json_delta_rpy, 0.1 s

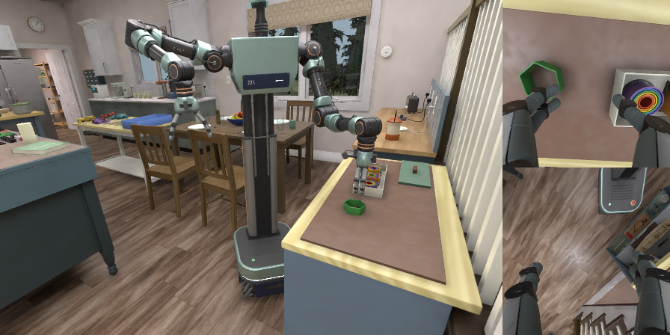R 363 -369 309, 0 0 -100, 0 100 0, 126, tips 0 -75 146, 12 74 147, -12 74 147. L 538 277 84, -1 0 -100, -76 65 1, 77, tips 0 48 145, 12 -46 146, -12 -46 146. Base. Camera 1356 -297 534, -92 15 -36, 18 98 -5

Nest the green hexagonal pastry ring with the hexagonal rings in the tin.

{"left": {"position": {"x": 16.4, "y": -15.3, "z": -0.8}, "rotation": {"roll": -0.2, "pitch": 0.2, "yaw": 2.0}}}
